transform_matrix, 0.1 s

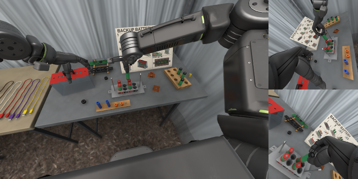R 512 -49 174, 0 -1 -100, 100 0 0, 13, tips 13 26 104, 20 51 105, 5 52 105, -8 36 47, -18 35 43. L 462 160 227, 0 0 -100, -71 70 0, 81, tips 13 10 103, 18 -89 104, 3 -90 105, -11 -90 102, -24 -88 86. Base. Camera 127 -14 507, 59 -12 -80, -19 -98 0
right matrix: 0.000 1.000 0.002 0.512 1.000 0.000 -0.005 -0.049 -0.005 0.002 -1.000 0.174; gripper: 0.013; thumb: 0.013 0.026 0.104; index: 0.020 0.051 0.105; middle: 0.005 0.052 0.105; ring: -0.008 0.036 0.047; little: -0.018 0.035 0.043
left matrix: -0.704 -0.710 0.001 0.462 -0.710 0.704 -0.002 0.160 0.001 -0.002 -1.000 0.227; gripper: 0.081; thumb: 0.013 0.010 0.103; index: 0.018 -0.089 0.104; middle: 0.003 -0.090 0.105; ring: -0.011 -0.090 0.102; little: -0.024 -0.088 0.086
base: 0.000 0.000 0.000

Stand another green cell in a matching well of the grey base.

right matrix: -0.003 1.000 -0.001 0.498 1.000 0.003 -0.002 -0.026 -0.002 -0.001 -1.000 0.154; gripper: 0.000; thumb: 0.014 0.037 0.100; index: 0.019 0.045 0.103; middle: 0.005 0.045 0.102
left matrix: -0.704 -0.710 0.001 0.462 -0.710 0.704 -0.003 0.161 0.001 -0.003 -1.000 0.227
